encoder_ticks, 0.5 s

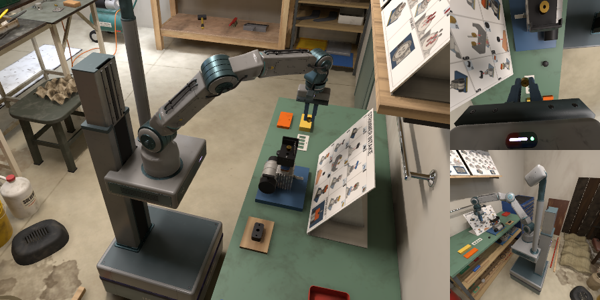R joints 11 37 53 75 -30 82 -50, 587 199 221, 0 -1 -100, -100 -1 0, 16. Torso joints 383. Base. Camera 621 -967 987, -23 74 -63, 96 30 0
2170,2471,2657,2903,1710,2980,1484,16,383,0,0,2048

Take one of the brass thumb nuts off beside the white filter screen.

2056,2501,2465,3018,1753,2770,2184,11,384,0,0,2048
